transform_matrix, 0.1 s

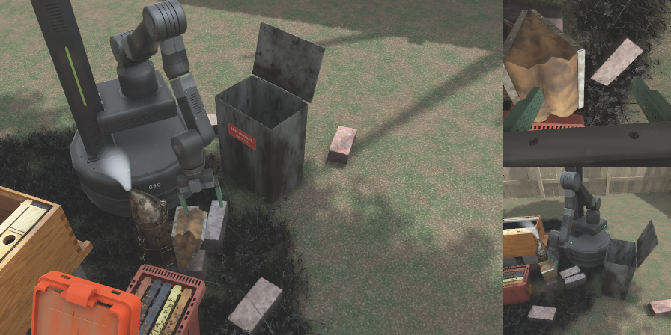R 108 -600 358, 3 -35 -94, 94 -30 15, 106. Camera -117 -1586 1471, 27 67 -69, 92 -40 -2
matrix: 0.331 0.943 0.032 0.108 0.887 -0.299 -0.353 -0.600 -0.323 0.145 -0.935 0.358; gripper: 0.106

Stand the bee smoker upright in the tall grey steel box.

matrix: 0.330 0.944 -0.025 0.098 0.902 -0.323 -0.287 -0.608 -0.279 0.072 -0.957 0.359; gripper: 0.109
